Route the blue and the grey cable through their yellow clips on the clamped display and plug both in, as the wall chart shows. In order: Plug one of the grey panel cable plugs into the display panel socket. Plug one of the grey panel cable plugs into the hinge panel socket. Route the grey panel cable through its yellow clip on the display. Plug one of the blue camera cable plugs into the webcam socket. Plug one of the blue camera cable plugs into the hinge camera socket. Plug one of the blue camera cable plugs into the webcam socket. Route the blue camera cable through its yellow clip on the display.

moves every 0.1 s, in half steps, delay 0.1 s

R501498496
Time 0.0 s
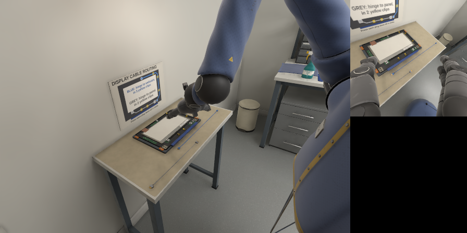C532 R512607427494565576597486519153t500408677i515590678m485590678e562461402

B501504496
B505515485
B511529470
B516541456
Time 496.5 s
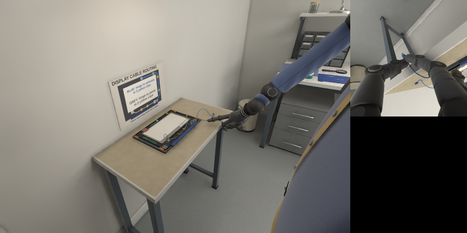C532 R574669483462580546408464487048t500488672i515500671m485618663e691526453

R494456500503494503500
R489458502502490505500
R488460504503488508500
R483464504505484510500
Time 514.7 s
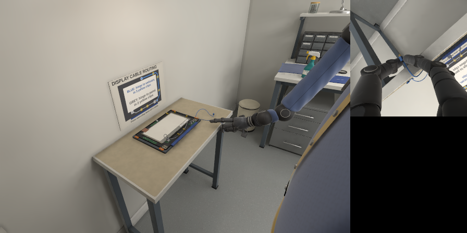C532 R569673483432555548428437470049t500475677i515497667m485597675e690536451

hold
Ri500499500
Rt500501499i500498500
Rt500502499
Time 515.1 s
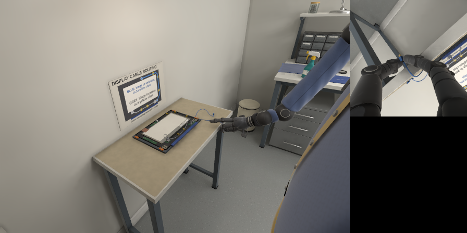C532 R569673483432555548428437470049t500476677i515497667m485597675e690536451

Rt500503499i500498500
Rt500503499
Rt500503499
Ri500499499
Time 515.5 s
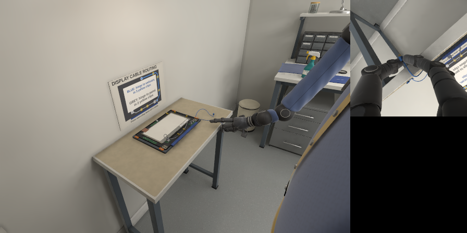C532 R569673483432555548428437470047t500477676i515496668m485597675e690536451

Rt500495500i500500498
Rt500489500
Rt500485499
Rt500491500i500501500
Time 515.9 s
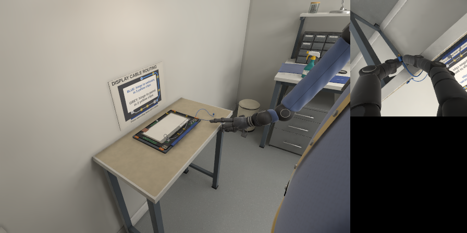C532 R569673483432555548428437470054t500470676i515495666m485597675e690536451

Rt500500501i500501501
Rt500505501
Rt500506500i500500501
Rt500504500
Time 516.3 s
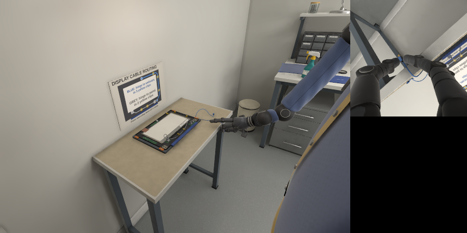C532 R569673483432555548428437470057t500467677i515496667m485597675e690536451

hold
hold
hold
hold
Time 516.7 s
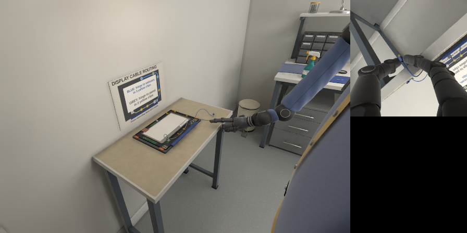C532 R569673483432555548428437470054t500470677i515496667m485597675e690536451

hold
R501498496
R504500495
R507500494
R504500495
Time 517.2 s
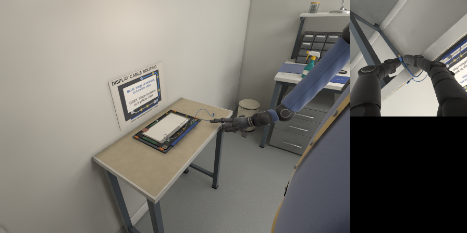C532 R569673482432555548428437470054t500470677i515496667m485597675e690536451

R501498496
hold
hold
Rt500506500
hold
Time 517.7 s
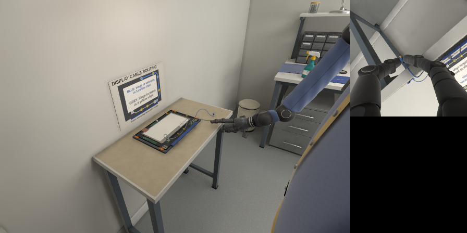C532 R570674482432555548428437470054t500470677i515496667m485597675e690536451

hold
hold
Rt500502500
Rt500503499
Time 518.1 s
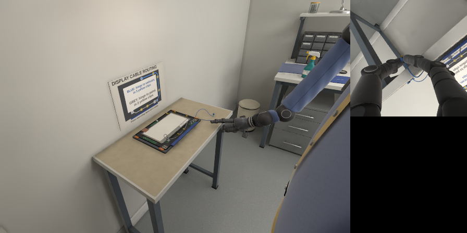C532 R570674482432555548428437470049t500475677i515496667m485597675e690536451

Rt500504499
hold
Rt500503499
Rt500502499i500499500
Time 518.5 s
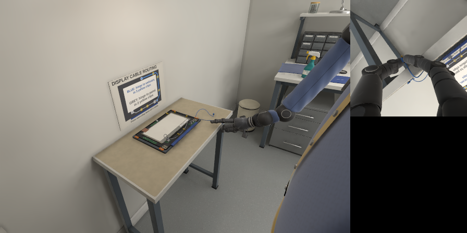C532 R570674482432555548428437470047t500477676i515497667m485597675e690536451

Rt500501499i500498500
hold
Rt500509501i500499500
Rt500514501i500499499
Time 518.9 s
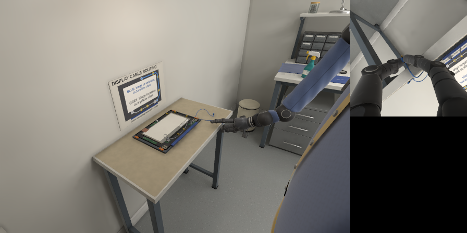C532 R570674482432555548428437470047t500477676i515496668m485597675e690536451

Rt500514500
Ri500496496
Ri500492494
Ri500487491
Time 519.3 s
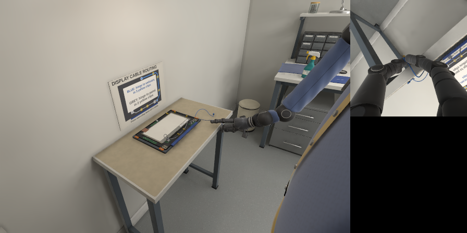C532 R570674482432555548428437470042t500485679i515501670m485597675e690536451

Ri500483489
hold
Ri500497500
Ri500498502
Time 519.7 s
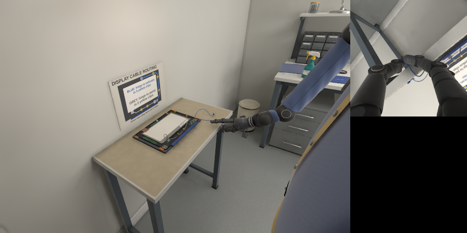C532 R570674482432555548428437470041t500484679i515496666m485597675e690536451

Ri500498503
Ri500496502
Ri500495501
R501496496i500494499
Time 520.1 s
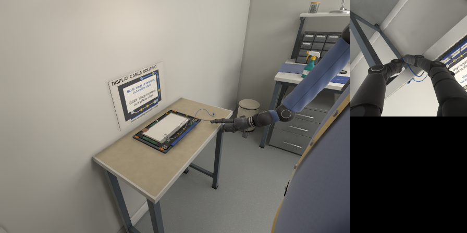C532 R570674482432555548428437470042t500483680i515497669m485597675e690536451

R507490492
R516484487
R518474486500498500500
R514464486
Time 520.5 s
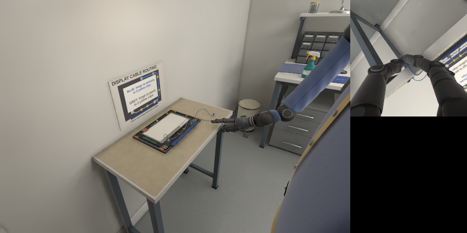C532 R572672481432556548428437470042t500482680i515496669m485597675e694534450

R508450490502496501500
R505444491502494501500
R502442494502490501500
R496444499501486503500
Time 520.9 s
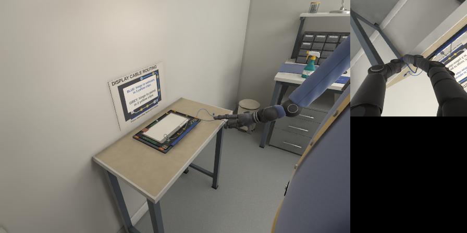C532 R574664479430555546429438467042t500482680i515496669m485597675e699529447

R489454502501480503500
R480464503504476501500
R472472506504470501500
R469478507505466504500
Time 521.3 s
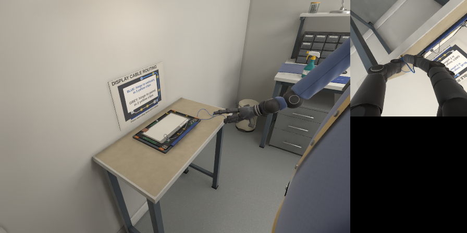C532 R571654479425554538434438458042t500482680i515496669m485597675e705524443

R469482509505464504500
R465484508505464504500
R462484509503464503500
R460484508503464503500
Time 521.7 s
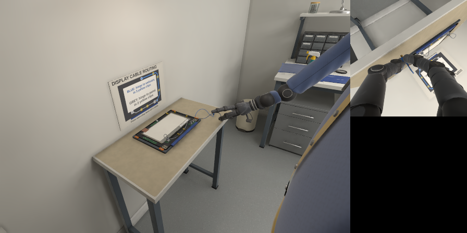C532 R564651481416551520448438441042t500482680i515496669m485597675e703523444

R458486509506466502500e462510526
R453488510506466502500e451512533
R446490511504466501500
R445494509504464501500
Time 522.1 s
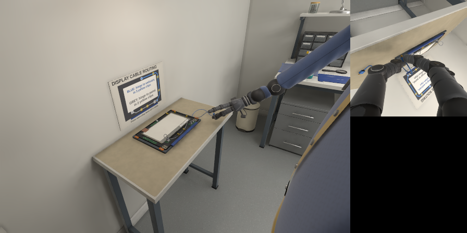C532 R554649483413548497469439427042t500482680i515496669m485597675e694525451

R443492510505464504500
R444494511505466504500
R443492510506466502500
R444492511506466502500
